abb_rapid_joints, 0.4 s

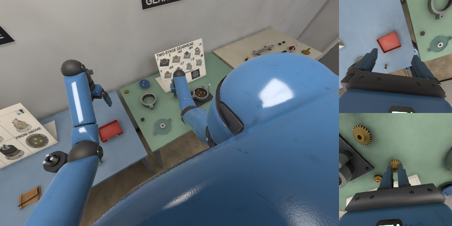R joints 32 31 58 0 -79 -5, 567 -519 49, 15 -8 -99, 46 89 -1, 17. L joints -24 49 68 0 -115 162, 636 -35 285, 4 -2 -100, -67 -74 -1, 94. Torso joints 819. Base. Head -40 58. Camera 85 -45 851, 41 -34 -85, -64 -77 0
T_ROB_R: MoveAbsJ [32.1,30.9,58.3,0.5,-79.4,-4.7], vmax, fine, tool0;
T_ROB_R: g_MoveTo 17.1;
T_ROB_L: MoveAbsJ [-24.3,49.4,68.0,0.0,-114.7,162.0], vmax, fine, tool0;
T_ROB_L: g_MoveTo 94.0;
Set_torso [819.4];
Set_base [0.0,0.0,0.0];
Set_head [-40.0,57.9];

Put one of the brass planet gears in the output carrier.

T_ROB_R: MoveAbsJ [39.5,25.4,72.0,0.5,-75.0,6.7], vmax, fine, tool0;
T_ROB_R: g_MoveTo 8.7;
T_ROB_L: MoveAbsJ [-24.2,49.5,67.7,0.0,-114.5,162.0], vmax, fine, tool0;
